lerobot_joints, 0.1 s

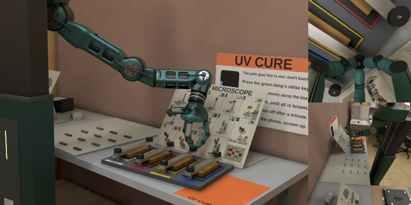R joints 66 52 38 -38 -104 -71, 234 -507 68, 0 -1 -100, 100 1 0, 14, tips 0 -15 148, 14 8 149, -12 7 149. Torso joints 682. Base. Camera -1015 -1041 467, 86 48 -18, 49 -87 2
{"j1.pos": 65.9, "j2.pos": 51.9, "j3.pos": 38.1, "j4.pos": -37.7, "j5.pos": -104.4, "j6.pos": -71.2, "grip.pos": 9, "thumb_x.pos": 0.0, "thumb_y.pos": -14.6, "thumb_z.pos": 148.4, "index_x.pos": 14.4, "index_y.pos": 8.3, "index_z.pos": 149.1, "middle_x.pos": -12.2, "middle_y.pos": 7.1, "middle_z.pos": 149.3, "t1.pos": 682.4, "forward.pos": 0.0, "left.pos": 0.0, "turn_left.pos": 0.0}

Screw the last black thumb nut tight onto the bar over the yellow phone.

{"j1.pos": 66.2, "j2.pos": 53.3, "j3.pos": 34.3, "j4.pos": -36.8, "j5.pos": -103.6, "j6.pos": -69.3, "grip.pos": 19, "thumb_x.pos": 0.0, "thumb_y.pos": -26.1, "thumb_z.pos": 151.9, "index_x.pos": 21.4, "index_y.pos": 12.3, "index_z.pos": 151.6, "middle_x.pos": -21.3, "middle_y.pos": 12.6, "middle_z.pos": 151.8, "t1.pos": 682.2, "forward.pos": 0.0, "left.pos": 0.0, "turn_left.pos": 0.0}
